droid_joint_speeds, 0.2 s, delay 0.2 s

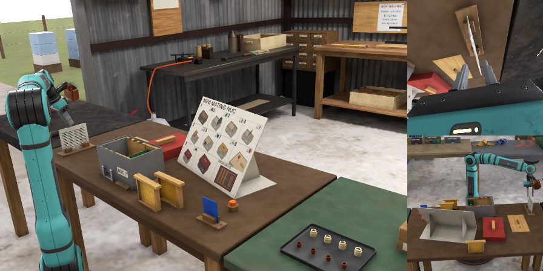R joints -60 -6 102 -22 74 68, 417 458 154, 39 -3 -92, 6 100 0, 32. Base. Camera -439 -1208 673, 68 65 -34, 67 -74 -6

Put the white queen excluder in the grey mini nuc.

[0.04, 0.03, 0.08, -0.01, -0.12, 0.01, 0.71, 0.000, 0.000, 0.00]
